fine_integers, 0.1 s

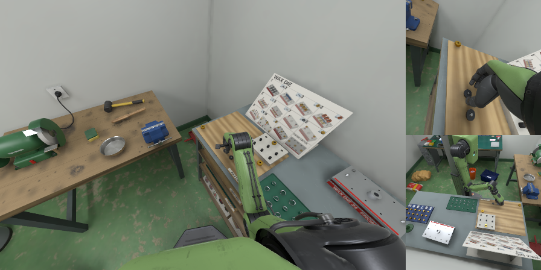R 512 -199 48, 0 0 -100, 99 -16 0, 32, tips 15 23 125, 23 70 126, 6 70 125, -10 40 66. Base. Camera 126 -12 648, 63 -10 -77, -15 -99 0
51244,-19939,4796,-23953,-20313,-6,3202,1512,2326,12458,2335,7013,12557,621,7042,12509,-983,4043,6573,0,0,0

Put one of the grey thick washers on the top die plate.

51261,-19852,4486,-23940,-20318,-18,3200,1529,2298,12426,2332,6948,12511,619,7048,12506,-981,4050,6591,0,0,-3
